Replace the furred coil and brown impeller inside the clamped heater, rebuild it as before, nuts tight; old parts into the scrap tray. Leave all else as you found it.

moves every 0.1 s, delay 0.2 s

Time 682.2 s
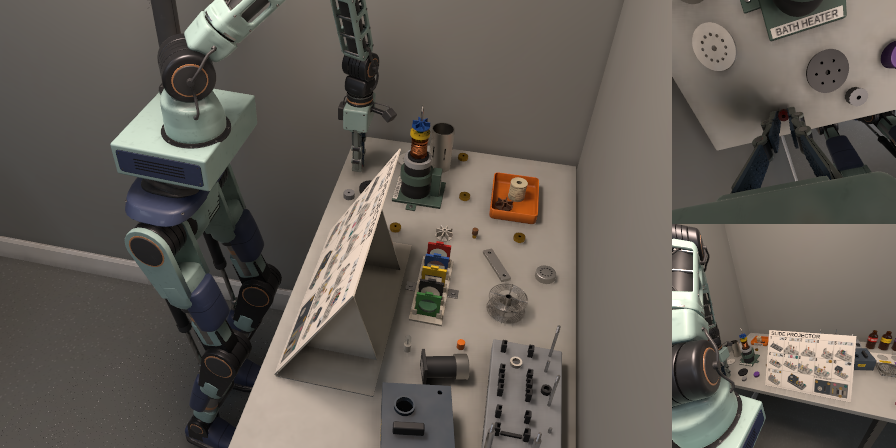C541 R514770616500600500475500403016e491619591

R500450500e474470475
R500447500e470471477
R501445500500498500500e468473479
R501445500500495500500
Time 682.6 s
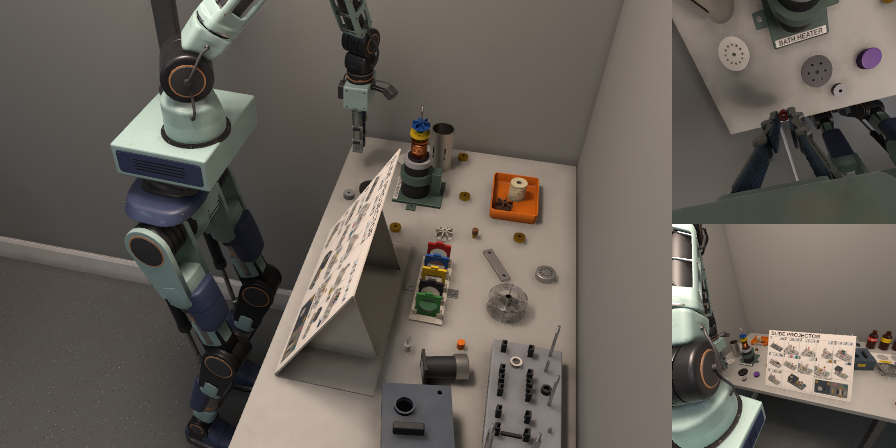C541 R514753616500600500475500403016e482608582

R500444500500493501500
R501445500500492501500
R504446497500492501500
R510447493500491500500
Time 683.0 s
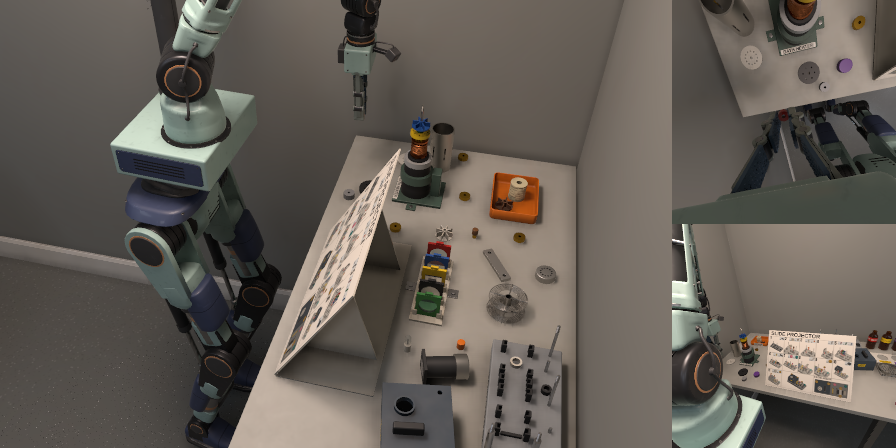C541 R514726616501600500483500402016e464595573

R521456486500490500500
R531467478500489501500
R540481472499490501500
R544493469499491500500
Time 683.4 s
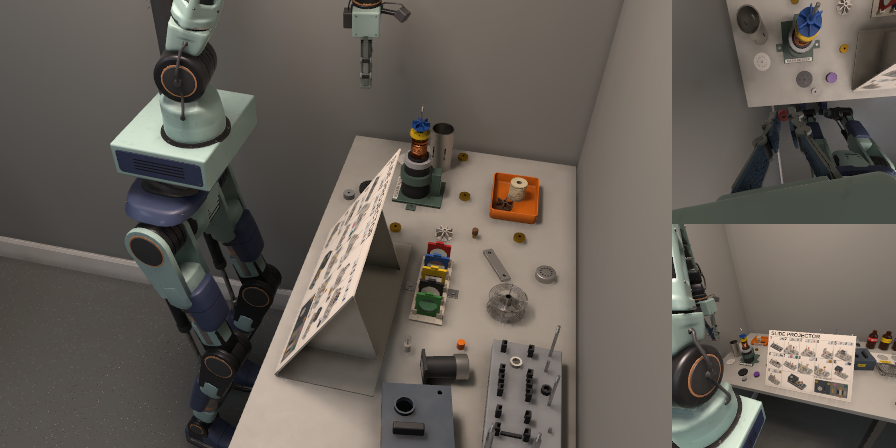C541 R519706613501600500495500400016e456592571

R546498467500492500500
R543501468500493499500
R534505475500493499500
R524508483500494499500
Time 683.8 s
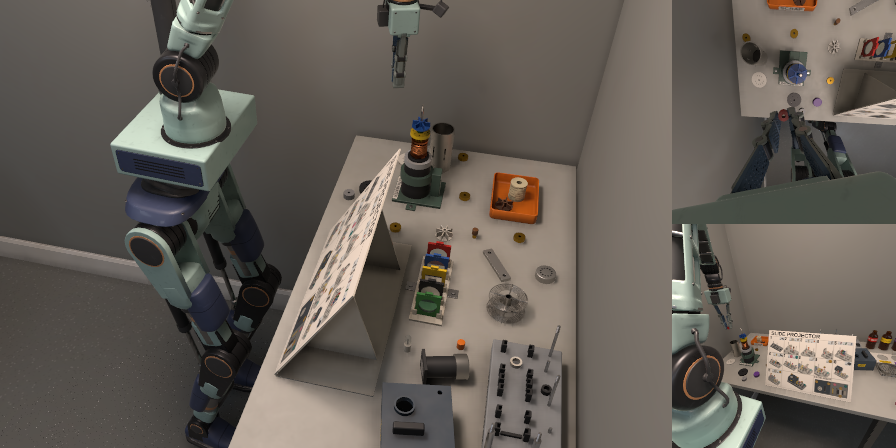C541 R537701600499600500509500400016e465596565

R513511491499496499500
R505512497
R500508500500499499500
hold
